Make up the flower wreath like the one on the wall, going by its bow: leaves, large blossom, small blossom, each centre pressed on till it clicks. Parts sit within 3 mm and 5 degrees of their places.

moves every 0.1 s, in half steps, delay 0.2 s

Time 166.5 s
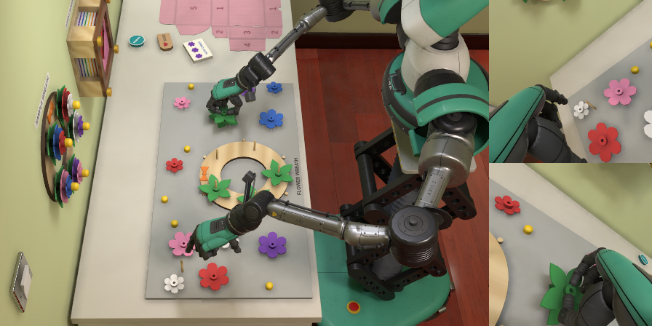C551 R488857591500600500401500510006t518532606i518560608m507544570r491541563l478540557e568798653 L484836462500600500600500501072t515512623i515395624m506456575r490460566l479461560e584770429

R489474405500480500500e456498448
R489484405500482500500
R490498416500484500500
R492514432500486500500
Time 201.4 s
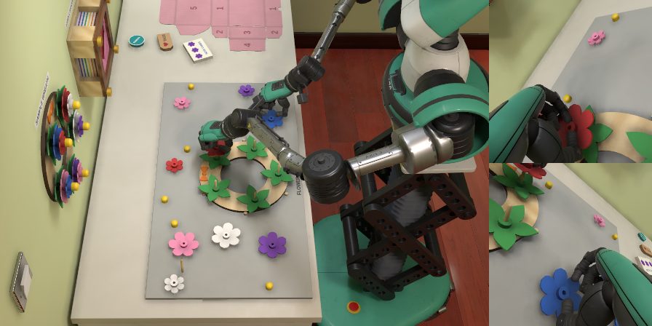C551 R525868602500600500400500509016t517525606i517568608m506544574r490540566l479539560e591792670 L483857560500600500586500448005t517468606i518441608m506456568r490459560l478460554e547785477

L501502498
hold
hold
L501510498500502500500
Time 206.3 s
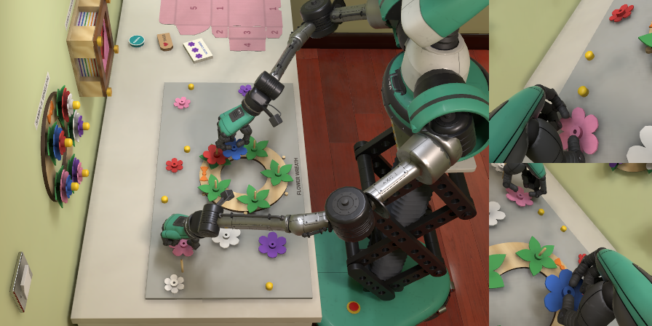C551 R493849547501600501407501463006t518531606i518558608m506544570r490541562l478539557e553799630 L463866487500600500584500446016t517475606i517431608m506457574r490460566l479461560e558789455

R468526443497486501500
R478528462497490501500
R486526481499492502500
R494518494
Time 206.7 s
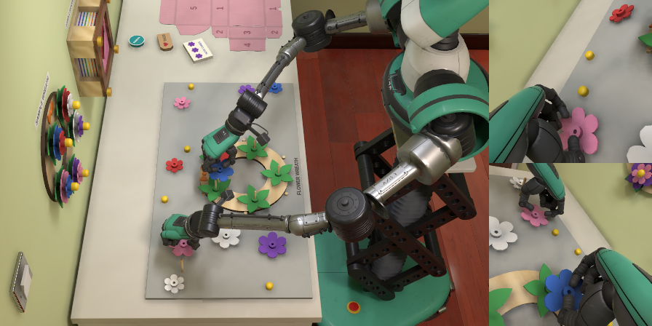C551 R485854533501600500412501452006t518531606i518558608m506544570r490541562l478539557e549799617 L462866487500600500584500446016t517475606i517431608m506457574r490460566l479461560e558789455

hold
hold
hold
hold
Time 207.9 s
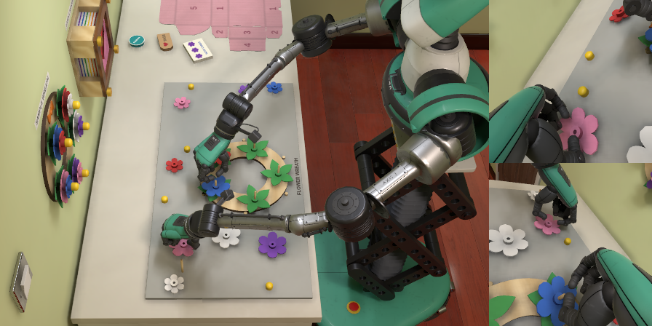C551 R483857530508599490419500441000t518534605i519554607m506543569r490541561l478540556e550800617 L463866487500600500584500446016t517475606i517431608m506457574r490460566l479461560e558789455

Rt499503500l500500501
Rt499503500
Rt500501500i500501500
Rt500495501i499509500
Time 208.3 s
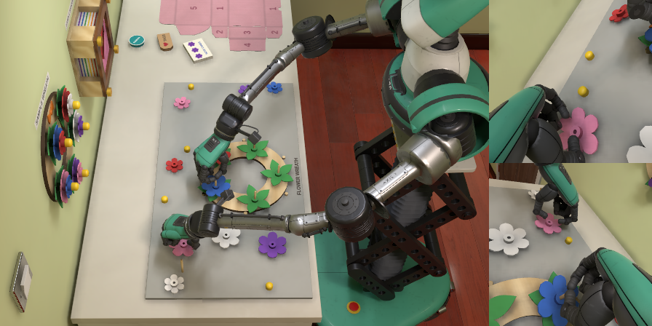C551 R483858530508599490419500441000t517538606i519552608m506543574r490540566l479539560e550800616 L463866487500600500584500446016t517475606i517431608m506457574r490460566l479461560e558789455

R500498500t500489501i498514499
Rt500487501i498514500
Ri499509500
R502492501503504502500
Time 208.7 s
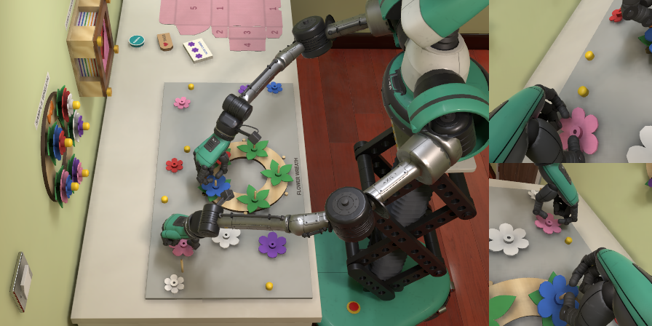C551 R483858530508599490419500441010t517530607i518564608m506544574r490540566l479539560e550800616 L463866487500600500584500446016t517475606i517431608m506457574r490460566l479461560e558789455

R503484502508508507500t500499499
R506492501513512510500
R506512501516516509500
R504528500510514506500
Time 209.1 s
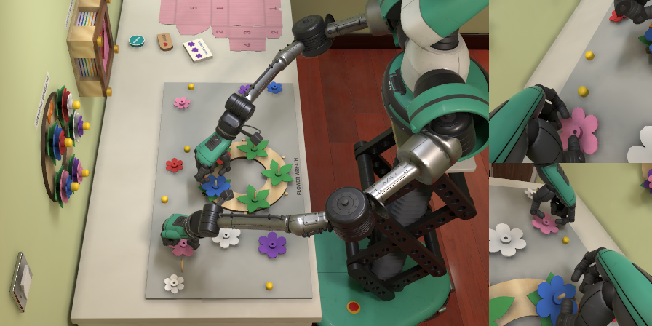C551 R483856531503600495416500445016t517526607i517568608m506544574r490540566l479539560e550800616 L463866487500600500584500446016t517475606i517431608m506457574r490460566l479461560e558789455

R501534498
R500526500
hold
R502502501
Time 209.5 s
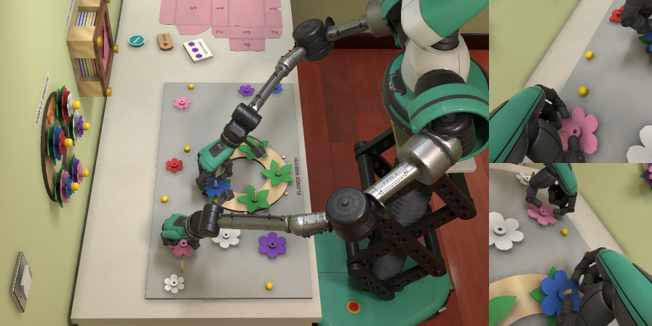C551 R483862531500600500413500451016t517526606i517568608m506544574r490540566l479539560e551802614 L463866487500600500584500446016t517475606i517431608m506457574r490460566l479461560e558789455

hold
hold
hold
R500498500 L501514498t500497500i500503500
R499492502 L502526497t500495500i500505500
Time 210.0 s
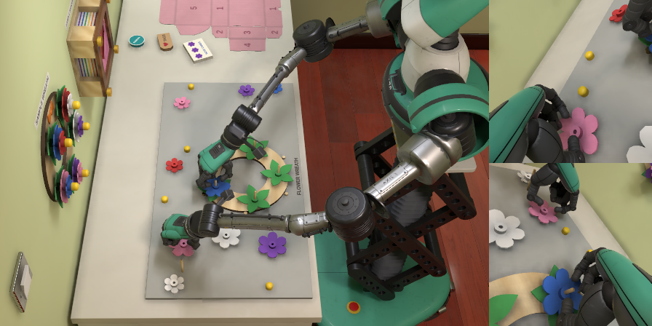C551 R484863531500600500413500451016t517526606i517568608m506544574r490540566l479539560e551802614 L463866487500600500584500446016t517475606i517431608m506457574r490460566l479461560e558789455

R498480508 L502522497
R493468521502504501500 L501512498i500505500
R484468546502510501500 Lt500498500i500505500
R477476570500516500500 Lt500501500i501505500
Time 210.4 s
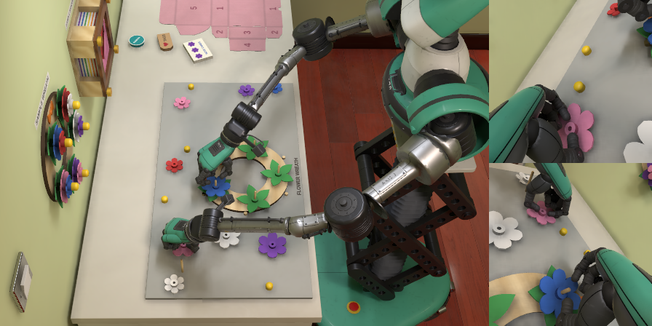C551 R483859533500600500413500452016t517526606i517568608m506544574r490540566l479539560e550801616 L463870486500600500584500446009t517470606i518436608m506457574r490460566l479461560e558791456

R471486589500522500500e508490555 Lt500504500i501505500
R466494598500524500500e510488556 Lt500500499i500501499l500500499
R464498601500524500500 Lm500500498r500500498l500499498
R466502602500522500500 Li500500499m500500497r500500497
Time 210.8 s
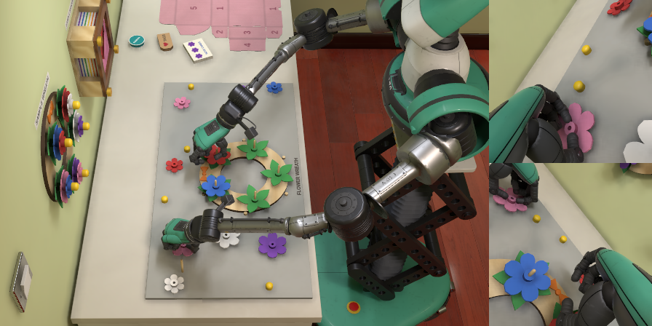C551 R477856551500600500406500465016t517526606i517568608m506544574r490540566l479539560e552799627 L463870486500600500584500446008t517472606i518441608m506457574r490460566l479461560e558791456

R466506602500522500500 Li500501500l501499498
R466508602500524500500 Lm500500498
R466512602500524500500 Lr500500499l501500499
R466514602500524500500e511490529 Ll500500499
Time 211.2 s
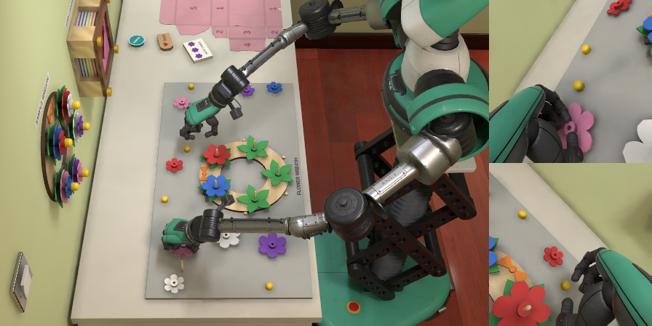C551 R470857573500600500402500481016t517526606i517568608m506544574r490540566l479539560e555798636 L463870486500600500584500446007t517470606i518440607m506457571r490460563l479460557e558791456

R466514602500524500500
R465514600500524500500 L502498501
R468520599500524500500 L503490502
R467522596502524501500 L506480506
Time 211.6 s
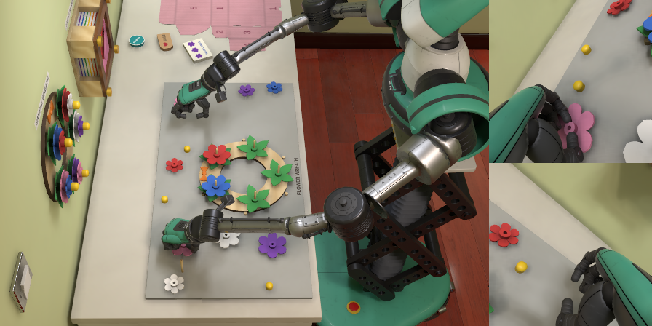C551 R463860595500600500400500499016t517526606i517568608m506544574r490540566l479539560e558797641 L463870486500600500584500446007t517470606i518440607m507457571r490460563l478460557e558791456

R472524587502520501500 L519470515
R477524570500516500500 L537466528
R483522550500514500500 L554464539
R490520531500510500500 L564466550500498500500
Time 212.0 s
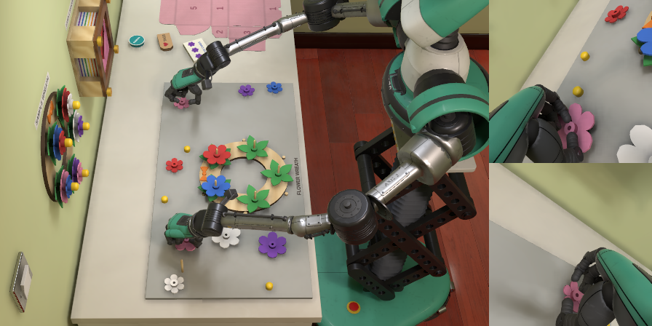C551 R457865613500600500401500514016t517526606i517568608m506544574r490540566l479539560e558797641 L467865489500600500584500446007t517470606i518440607m507457571r490460563l478460557e561787450

R496514516 L572468556
R500504504502502501500 L578470562501498498500e525474468
L581472564
L581474564
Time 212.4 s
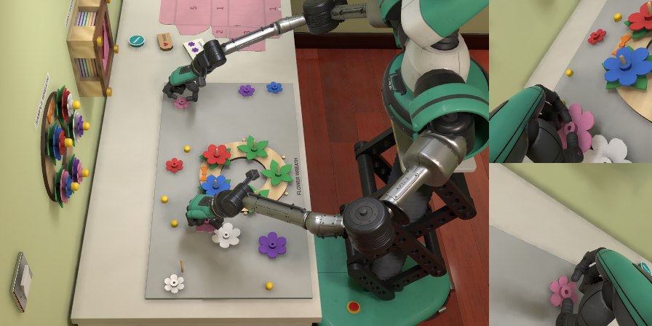C551 R455868618500600500402500519016t517526606i517568608m506544574r490540566l479539560e558798639 L482858501500600499585500447007t517470606i518440607m507457571r490460563l478460557e567781441

R500500500 L581480564501498498500
L581484564
L572490556
L560498548
